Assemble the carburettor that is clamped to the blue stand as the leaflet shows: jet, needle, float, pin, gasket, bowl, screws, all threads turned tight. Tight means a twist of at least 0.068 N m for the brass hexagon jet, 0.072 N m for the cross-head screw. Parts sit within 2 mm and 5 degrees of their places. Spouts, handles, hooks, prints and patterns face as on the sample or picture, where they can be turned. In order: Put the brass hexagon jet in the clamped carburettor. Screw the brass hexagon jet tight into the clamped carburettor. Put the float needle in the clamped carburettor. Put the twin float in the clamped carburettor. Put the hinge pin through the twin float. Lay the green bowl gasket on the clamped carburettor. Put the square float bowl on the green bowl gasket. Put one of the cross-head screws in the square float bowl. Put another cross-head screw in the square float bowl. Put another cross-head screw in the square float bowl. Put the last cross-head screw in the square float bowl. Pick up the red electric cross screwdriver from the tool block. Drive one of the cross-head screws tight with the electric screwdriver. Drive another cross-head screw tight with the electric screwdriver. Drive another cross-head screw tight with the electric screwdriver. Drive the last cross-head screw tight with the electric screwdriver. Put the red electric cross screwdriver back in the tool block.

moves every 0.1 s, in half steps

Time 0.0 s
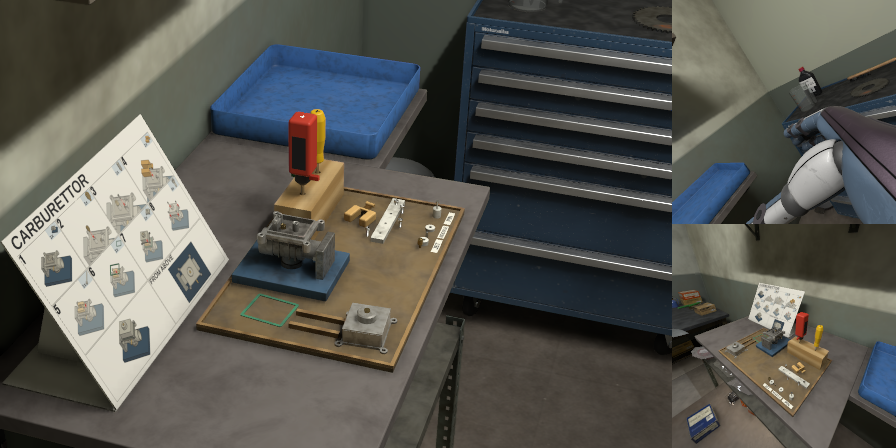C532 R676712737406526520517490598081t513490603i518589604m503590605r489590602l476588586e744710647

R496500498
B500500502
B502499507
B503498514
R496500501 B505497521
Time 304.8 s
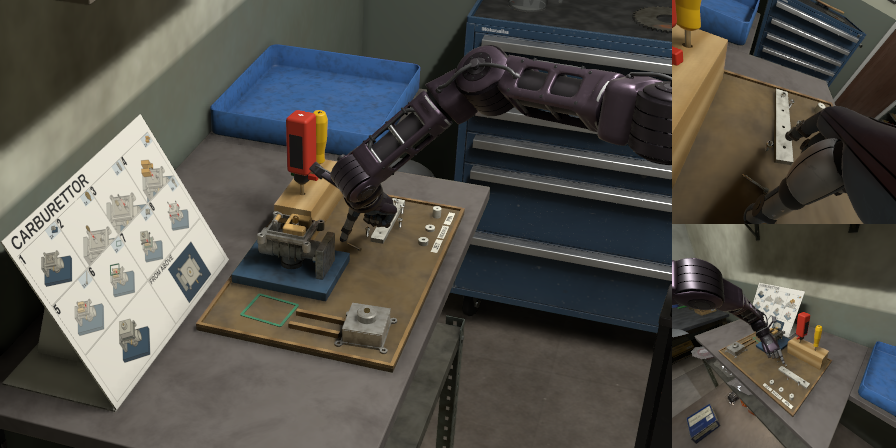C532 R517769665478596519566500575052t515496605i514587605m505535561r492533553l482532548e565686639

Rr500500501
Rl500500501
R500498497500502500500t500506501i500495501r500501502
R499500498499504498500t500511499i499489495
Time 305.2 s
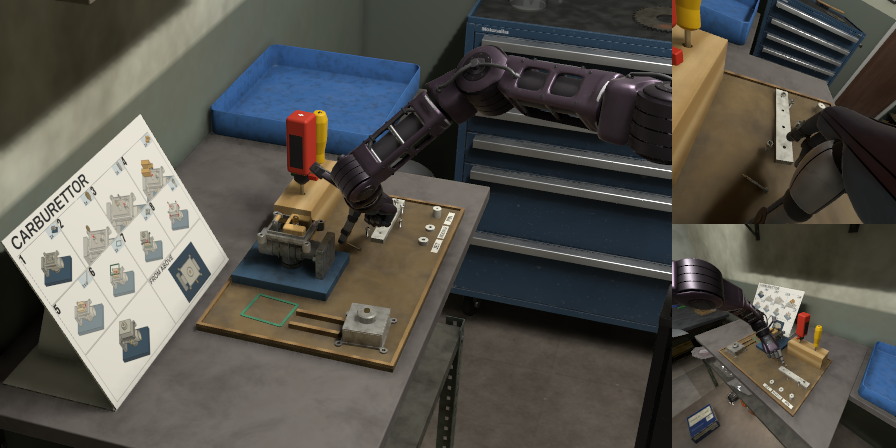C532 R517769665478596519566500575058t513491603i513586605m505536562r492533554l482532549e565686639

R497502500499508498500t500515493i500488491
R497504500498512497500t500514487i500491488
R497506500496514495500t500510488i501492489e490532483
R496504498496512495500t501510492i501490494
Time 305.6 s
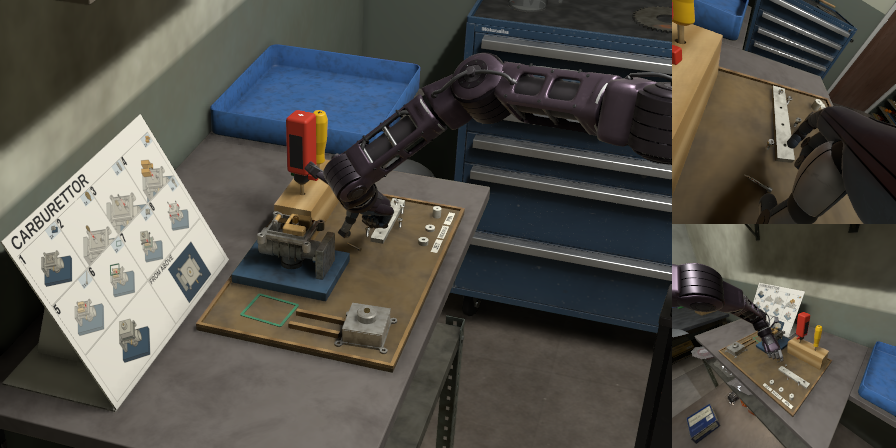C532 R516770666482597519572500570032t513509593i513571594m505536562r492534555l482532550e563689636

R499502498496508498500t501510497i501489497e500526493
Rt501512499i501489499
R503498498500502500500t501510500i501488500
Ri501495500
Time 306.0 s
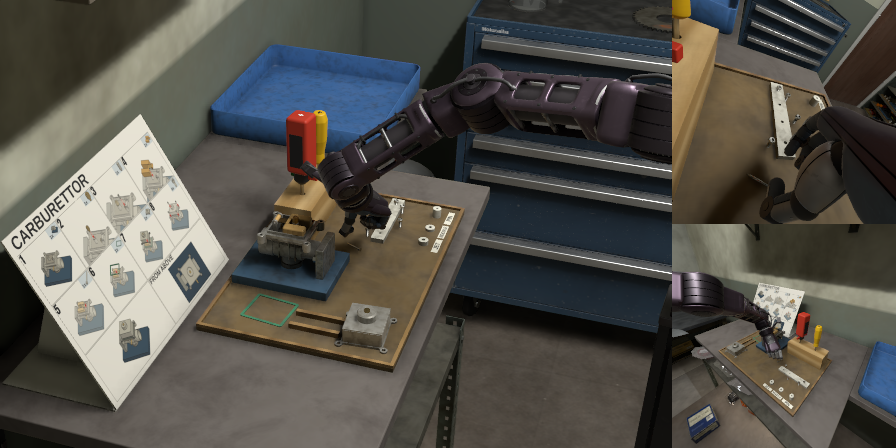C532 R516771666483597518574501567013t514521590i514557591m505536562r492534555l482532550e563692636

Ri500495500
Rt500502500i500499500
Rt500497499i501495498m500500499r500500499l500501500
Rt500498500i500498500m500501500r500501500
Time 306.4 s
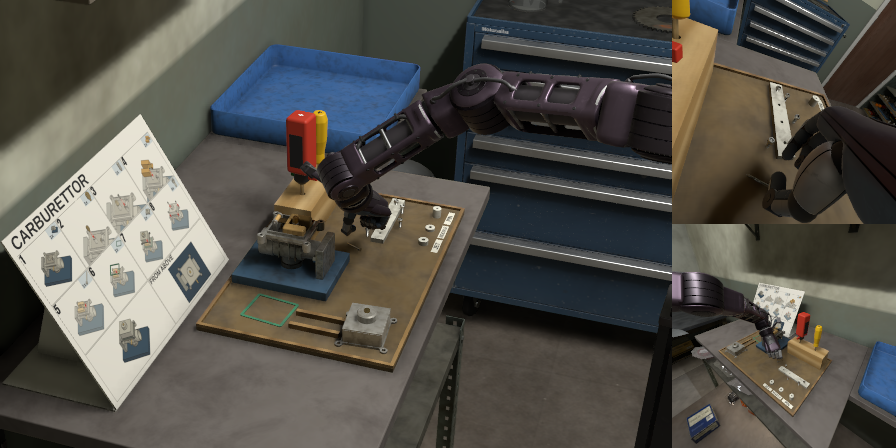C532 R516771666484597518574500567007t515525590i515553591m505536562r492534555l482532550e563692635

Rt500501499i500497499m500500499
R503498498t500510497i501493497m500500498r500500498l501500499
Rt500502500i500498500m500500501r500499500l501500500
Rt501507498i501494498m500500499r500500499l500500499
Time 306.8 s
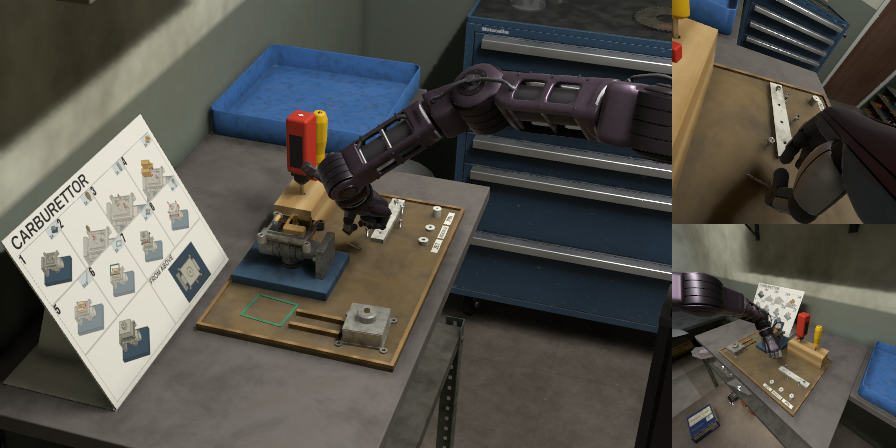C532 R516771666484597518574500567000t515529589i516547589m505537561r492534554l482533549e563692636

Rt500498502i499505503m500500502r500500501l500500501
Rm500500501
Ri499505502
hold
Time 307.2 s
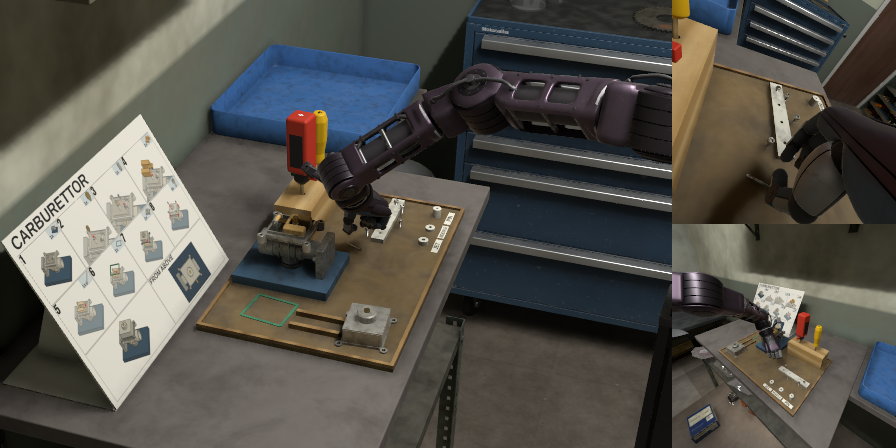C532 R516771666484597518574500567004t515527591i515551592m505537562r492534555l482533550e563692636

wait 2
R502496496
Re500500503
Re499500506
Re499500506
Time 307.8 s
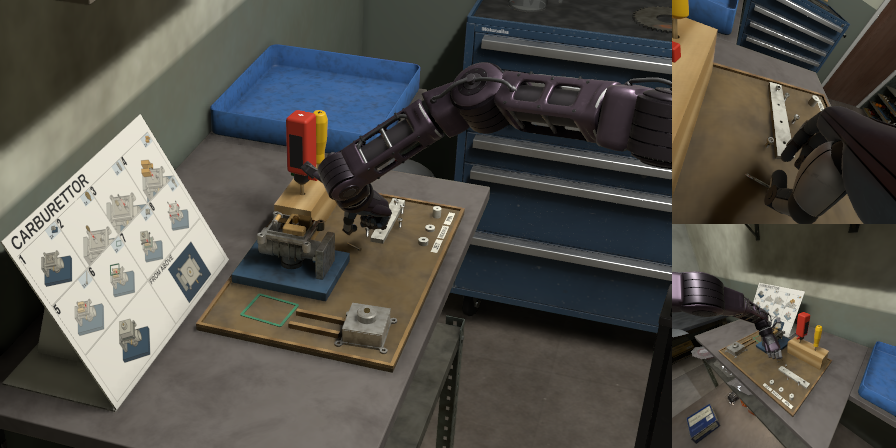C532 R516771666484597518574500567004t514527591i515551592m505537562r492534555l482533550e563692636

Re498500504
Re498500504
R503496498e498502504
Re497500502
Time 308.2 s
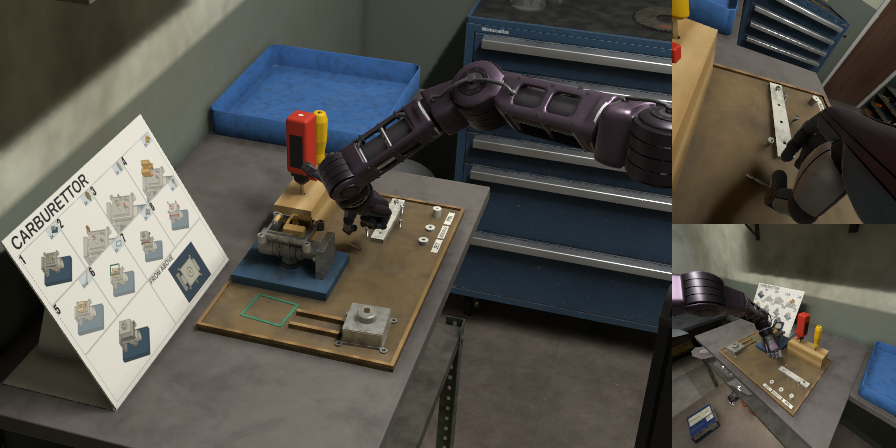C532 R516770666484597518574500567004t514527591i515551592m505537562r492534555l482533550e563692638

Re498500501
R500500497e497504500
Re500508500
hold
